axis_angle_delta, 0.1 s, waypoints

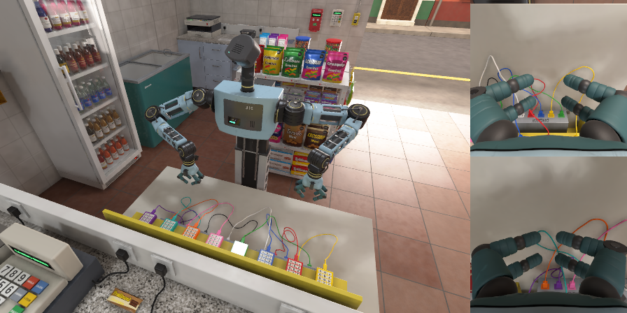R 311 -213 95, 0 -1 -100, -2 100 -1, 18, tips 19 -17 109, 19 17 109, -19 17 109, -19 -17 109. L 282 381 176, 0 0 -100, 1 100 0, 37, tips 19 27 111, 19 -26 111, -19 -26 111, -19 27 111. Base. Camera 1144 341 1013, -75 -27 -61, -35 94 0

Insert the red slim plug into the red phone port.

done
